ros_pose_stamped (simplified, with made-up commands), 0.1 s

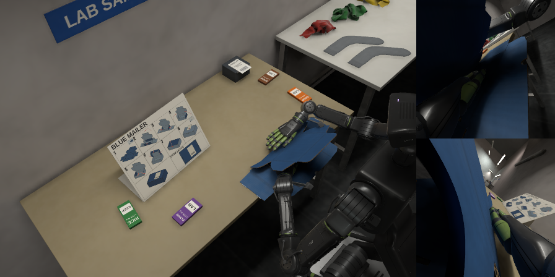R 502 -30 830, 1 37 -93, 7 93 37, 25, tips 47 109 69, 27 143 96, 5 153 102, -17 145 97, -40 123 85. L 398 60 802, 18 -32 -93, -56 74 -37, 30, tips 56 -104 75, 27 -143 97, 4 -154 101, -18 -146 97, -40 -122 86. Base. Camera -117 914 2186, 51 -40 -76, -68 -73 -7
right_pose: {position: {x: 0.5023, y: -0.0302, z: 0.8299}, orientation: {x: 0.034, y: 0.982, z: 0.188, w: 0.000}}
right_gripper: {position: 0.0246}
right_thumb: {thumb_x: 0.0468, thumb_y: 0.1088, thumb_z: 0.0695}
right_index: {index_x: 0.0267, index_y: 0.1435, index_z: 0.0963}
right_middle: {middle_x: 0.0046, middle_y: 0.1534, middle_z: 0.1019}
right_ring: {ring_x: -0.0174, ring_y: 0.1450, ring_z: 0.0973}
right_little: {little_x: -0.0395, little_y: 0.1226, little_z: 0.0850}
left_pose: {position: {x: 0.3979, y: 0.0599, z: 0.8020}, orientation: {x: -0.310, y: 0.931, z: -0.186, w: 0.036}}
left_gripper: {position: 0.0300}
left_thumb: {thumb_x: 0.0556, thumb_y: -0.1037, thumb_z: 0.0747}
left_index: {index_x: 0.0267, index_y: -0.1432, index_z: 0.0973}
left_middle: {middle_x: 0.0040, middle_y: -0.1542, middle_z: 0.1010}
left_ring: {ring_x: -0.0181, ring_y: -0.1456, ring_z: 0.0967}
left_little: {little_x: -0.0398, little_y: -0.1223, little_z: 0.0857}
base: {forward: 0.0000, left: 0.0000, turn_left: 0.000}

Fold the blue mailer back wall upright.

right_pose: {position: {x: 0.4950, y: -0.0299, z: 0.8120}, orientation: {x: 0.028, y: 0.984, z: 0.176, w: 0.005}}
right_gripper: {position: 0.0312}
right_thumb: {thumb_x: 0.0618, thumb_y: 0.1018, thumb_z: 0.0735}
right_middle: {middle_x: 0.0045, middle_y: 0.1529, middle_z: 0.1024}
right_ring: {ring_x: -0.0172, ring_y: 0.1443, ring_z: 0.0979}
right_little: {little_x: -0.0395, little_y: 0.1227, little_z: 0.0849}
left_pose: {position: {x: 0.3923, y: 0.0633, z: 0.7843}, orientation: {x: -0.312, y: 0.938, z: -0.150, w: 0.011}}
left_gripper: {position: 0.0148}
left_thumb: {thumb_x: 0.0562, thumb_y: -0.1040, thumb_z: 0.0742}
left_index: {index_x: 0.0269, index_y: -0.1392, index_z: 0.1017}
left_middle: {middle_x: 0.0041, middle_y: -0.1412, middle_z: 0.1140}
left_ring: {ring_x: -0.0170, ring_y: -0.1327, ring_z: 0.1086}
left_little: {little_x: -0.0388, little_y: -0.1214, little_z: 0.0867}
base: {forward: -0.0001, left: 0.0000, turn_left: 0.000}
